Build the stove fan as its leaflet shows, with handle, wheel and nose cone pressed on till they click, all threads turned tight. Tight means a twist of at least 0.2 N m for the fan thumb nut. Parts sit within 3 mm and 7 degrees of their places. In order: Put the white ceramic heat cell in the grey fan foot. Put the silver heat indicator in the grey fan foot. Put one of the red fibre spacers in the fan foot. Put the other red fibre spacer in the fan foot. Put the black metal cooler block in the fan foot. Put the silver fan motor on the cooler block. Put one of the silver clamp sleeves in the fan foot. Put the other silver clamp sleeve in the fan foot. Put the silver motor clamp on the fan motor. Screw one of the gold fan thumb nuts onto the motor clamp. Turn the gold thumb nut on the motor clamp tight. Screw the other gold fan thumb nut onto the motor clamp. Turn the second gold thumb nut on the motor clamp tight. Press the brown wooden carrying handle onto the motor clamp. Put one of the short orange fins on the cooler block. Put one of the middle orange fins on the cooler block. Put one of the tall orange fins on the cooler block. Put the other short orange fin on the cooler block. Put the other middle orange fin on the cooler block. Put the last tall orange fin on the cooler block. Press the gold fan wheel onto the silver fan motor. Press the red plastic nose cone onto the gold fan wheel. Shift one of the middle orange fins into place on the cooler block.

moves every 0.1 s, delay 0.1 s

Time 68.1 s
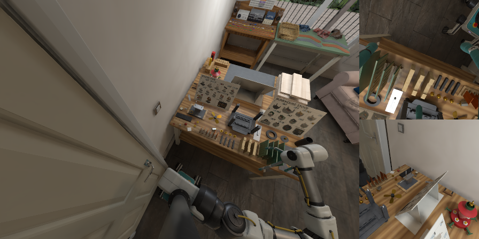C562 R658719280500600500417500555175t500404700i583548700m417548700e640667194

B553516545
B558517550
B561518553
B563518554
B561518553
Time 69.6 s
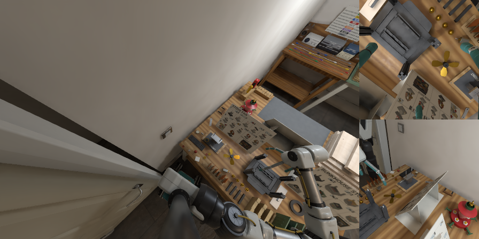C562 R659719279500600500417500555175t500404700i583548700m417548700e641667191

hold
hold
hold
hold
hold
hold
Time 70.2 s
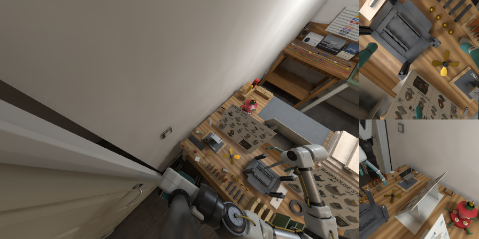C562 R658719279500600500417500555175t500404700i583548700m417548700e641667192

hold
Re500504499
R498498500e500507500
Re501509501
R499497500e501511502
Re501513501
Re501514502
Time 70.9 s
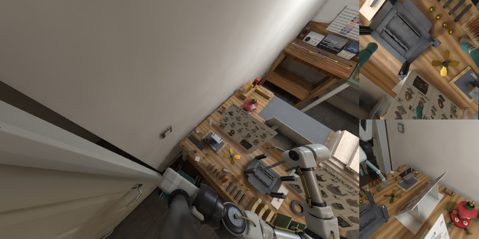C562 R658715279500600500417500555175t500404700i583548700m417548700e641667192

Re501516502
Re502517504
R498498500e502519504
Re503520505
Re503520506
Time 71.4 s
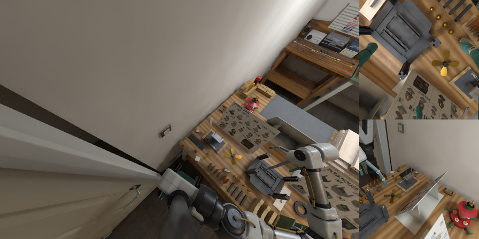C562 R658707277500600500417500555175t500404700i583548700m417548700e641666193

Re503521507
Re503518506
Re503512503
Re502507500
Re502503499
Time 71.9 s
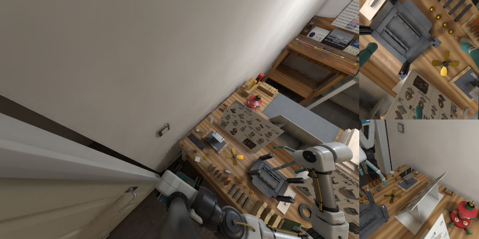C562 R655696274500600500417500555175t500404700i583548700m417548700e641661192

Re502502498
Re502502498
Re501503499
Re501504499
Re501503499
